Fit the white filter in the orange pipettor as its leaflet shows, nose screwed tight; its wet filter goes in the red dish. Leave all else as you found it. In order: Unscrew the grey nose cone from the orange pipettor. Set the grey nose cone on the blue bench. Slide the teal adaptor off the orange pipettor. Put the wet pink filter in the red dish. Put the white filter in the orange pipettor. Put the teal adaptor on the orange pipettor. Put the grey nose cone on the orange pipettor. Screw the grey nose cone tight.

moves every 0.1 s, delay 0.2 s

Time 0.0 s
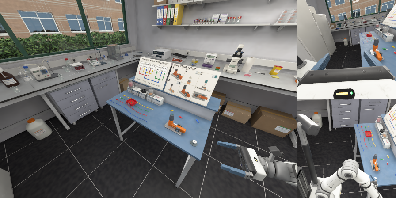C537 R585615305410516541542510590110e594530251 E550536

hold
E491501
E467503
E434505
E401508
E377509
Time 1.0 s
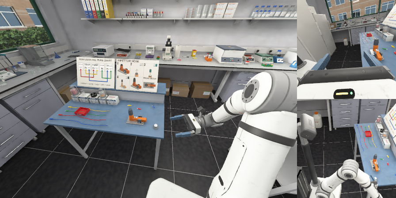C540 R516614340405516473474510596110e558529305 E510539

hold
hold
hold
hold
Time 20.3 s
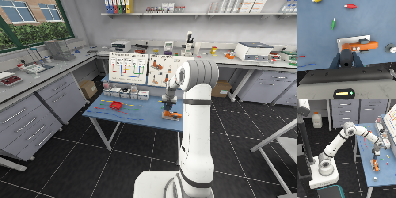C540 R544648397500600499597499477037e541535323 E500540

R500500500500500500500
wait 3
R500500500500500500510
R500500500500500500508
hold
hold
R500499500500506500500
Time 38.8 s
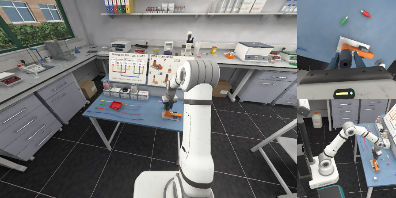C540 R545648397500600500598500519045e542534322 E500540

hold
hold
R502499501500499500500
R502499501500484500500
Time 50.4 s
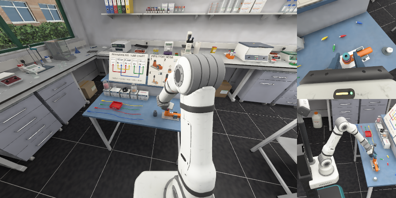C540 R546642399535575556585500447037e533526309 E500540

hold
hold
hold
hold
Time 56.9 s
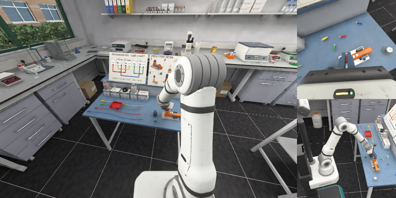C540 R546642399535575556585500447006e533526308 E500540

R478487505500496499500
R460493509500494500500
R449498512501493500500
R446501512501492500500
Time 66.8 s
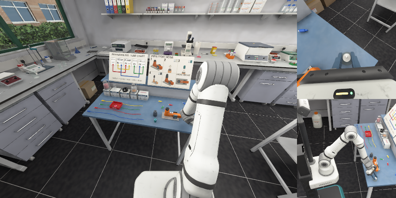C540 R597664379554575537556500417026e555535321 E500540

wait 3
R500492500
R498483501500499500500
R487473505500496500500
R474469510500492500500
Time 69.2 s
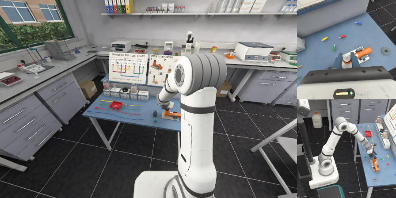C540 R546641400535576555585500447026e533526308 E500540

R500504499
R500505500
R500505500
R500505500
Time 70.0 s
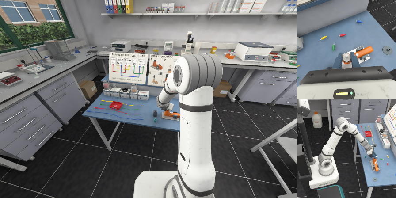C540 R546644400535575556585500447026e533527310 E500540

R500500500
hold
hold
hold
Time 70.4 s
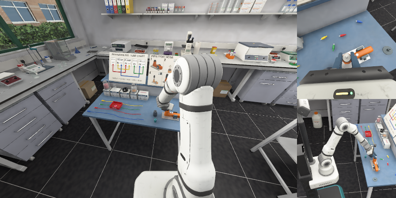C540 R546644399535576555585500447026e533527310 E500540

hold
hold
R500500500500500500512
hold
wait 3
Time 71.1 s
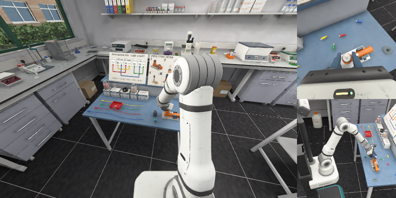C540 R546644399535576555585500447038e533527310 E500540

hold
R500491500
R498485499500499500500
R487490492500497500500
R474502484500494500500
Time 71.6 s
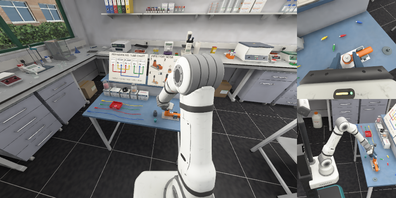C540 R546641399535576556585500447038e533526308 E500540

R464515479500492500500
R460526477500491500500
R460532477500491500500
R463533478500492500500
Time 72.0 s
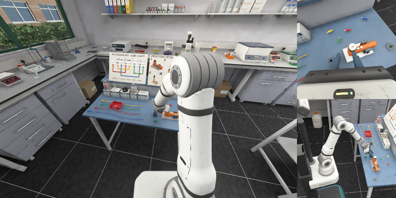C540 R532646392529575559590500456038e528526307 E500540

R473527483499493500500
R484519490499495500500
R494510496
hold
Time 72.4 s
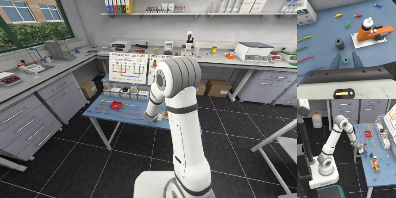C540 R520658385523575561594499466038e520530312 E500540

hold
R500499500
R500500500
R500504500
R501510500
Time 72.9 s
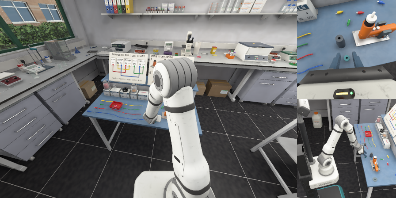C540 R519659384522576561594500466038e520530312 E500540

R500515500
R500518500
R500516500
R501511500
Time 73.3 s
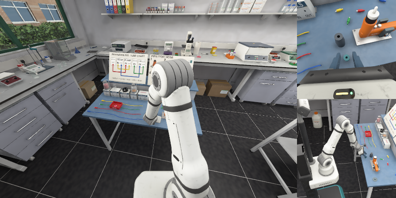C540 R519663385522576561594500466038e518534317 E500540

R501505499
R500502499
hold
hold
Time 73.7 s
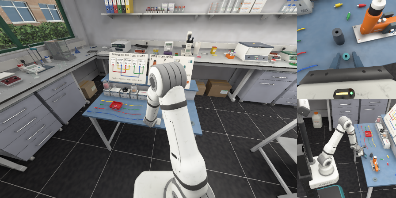C540 R519667384522576562594500466038e517536320 E500540

R500499500500500500463
hold
hold
hold
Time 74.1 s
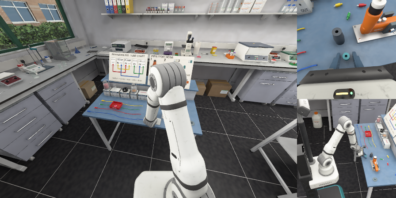C540 R519667385522576562594500466038e517536320 E500540

R500500500
hold
hold
hold
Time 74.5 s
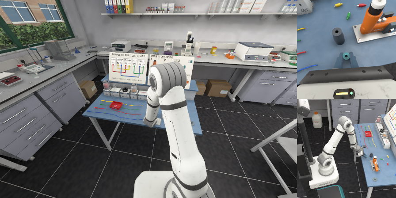C540 R519667385522576562594500466019e517536320 E500540

R500492500
R501483501500501500500
R507471504500503500500
R514462509500505500500
R521460513500507500500
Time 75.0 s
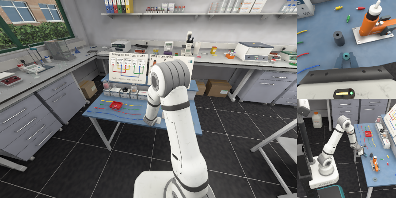C540 R521658386524576561593500463019e520532314 E500540

R527462516501507500500
R531465519501507500500
R534468520500507500500
R534472520500507500500
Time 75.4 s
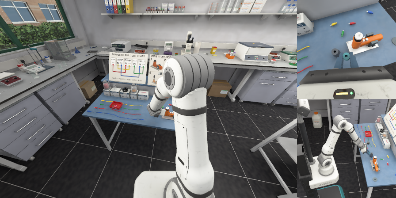C540 R531644391529575559589500455019e528525305 E500540

R533478519500506500500
R523491514500504499500
R512502507500502499500
R504505502
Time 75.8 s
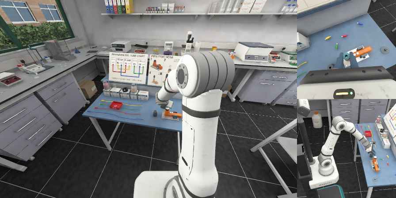C540 R545636399535576555585500447019e533524304 E500540

hold
R500500500
hold
hold
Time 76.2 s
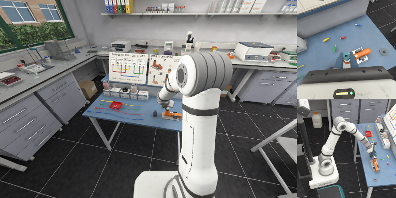C540 R546637399535576555585500447019e534524305 E500540

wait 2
R500501500
R500503499
R500504499
R500505500
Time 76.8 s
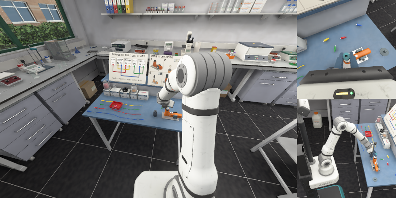C540 R546637399535576555585500447019e533525306 E500540

R500505500
R501505500
R500505500
R500505500
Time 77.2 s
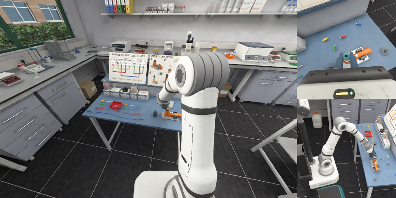C540 R546640399535576555585500447019e533525307 E500540

R500505500
R500503499
R500503499
hold
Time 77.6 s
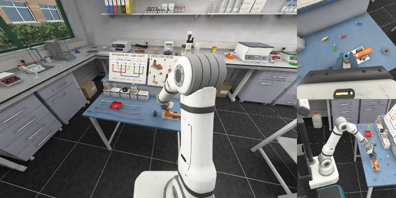C540 R546641400535575556585500447019e533526308 E500540

R500500500500500500500
hold
hold
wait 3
R500500500500500500519
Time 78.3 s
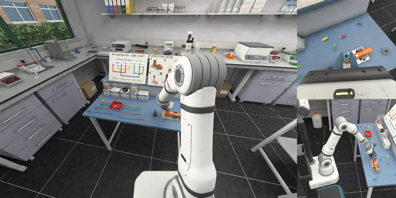C540 R546641399535575556585500447019e533526308 E500540

hold
hold
hold
hold
hold
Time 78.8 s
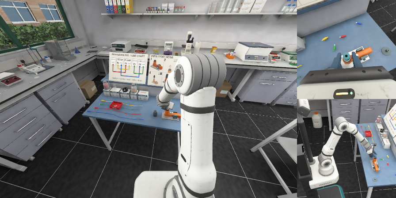C540 R546641399535575556585500447038e533526308 E500540

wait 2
R500492500500500500516
R500485500499500501500
R498482499498500502500
R495484500497501502500
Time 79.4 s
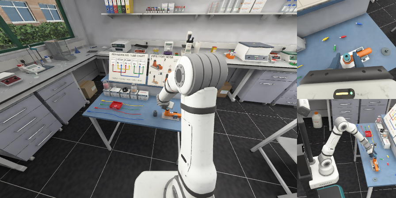C540 R546637399534576555585500447053e534525306 E500540

R490489501496501503500
R486496501494501504500
R484500502492501505500
R482503501491501506500
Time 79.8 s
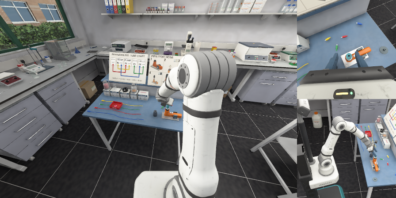C540 R542634399532580550584500446054e533523303 E500540

R480505501490501507500
R478507501489502507500
R476511501488502508500
R474516500487502510500
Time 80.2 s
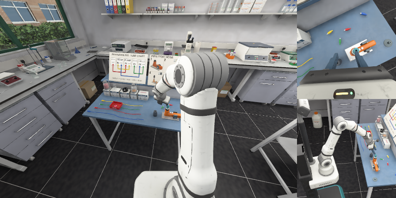C540 R532636400524591535583500444054e531525307 E500540

R475520499486502511500
R478524499485502510500
R483527499485502510500
R488527498486502510500
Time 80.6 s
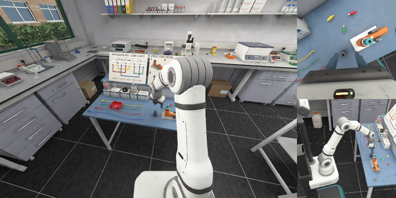C540 R522645400510598514581500441054e529531317 E500540

R494520498489501508500
R497513498493501505500
R499506499
R500502499499500501500
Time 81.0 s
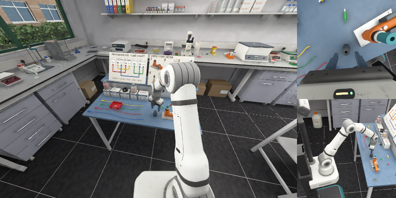C540 R519653399500600500580500440054e530538326 E500540

hold
hold
R501509500
R501520501
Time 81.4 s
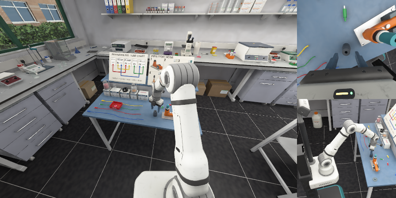C540 R519654399500600500580500440054e530538327 E500540

R500528501
R500530501
R500526500
R500518500
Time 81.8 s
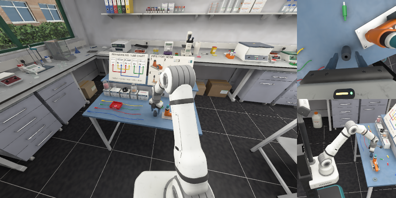C540 R520664399500600499580500440054e529543332 E500540

R500509500
hold
hold
hold
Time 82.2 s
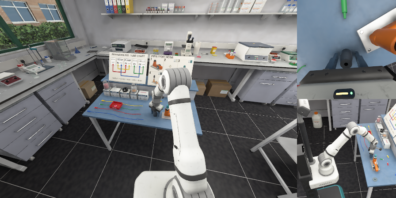C540 R520669400500600500580500440054e529546334 E500540

hold
R500500499500500500460
R500500499500500500460
R500499500500500500460
R500499500500500500460
R500500500500500500460
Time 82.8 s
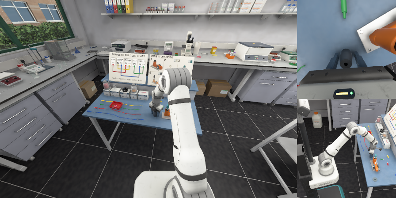C540 R520669399500600500580500440041e529546334 E500540

hold
R500500500
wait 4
R500491500
R501480500500501500500
R503464500501503500500
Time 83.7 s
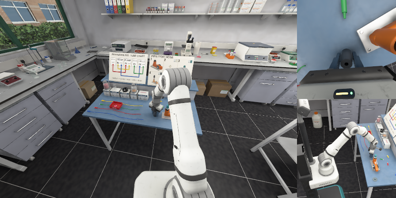C540 R520669399500600499580500440037e529545334 E500540

R506453499500505500500
R512449499500506500500
R520450499500506500500
R530455498499506500500
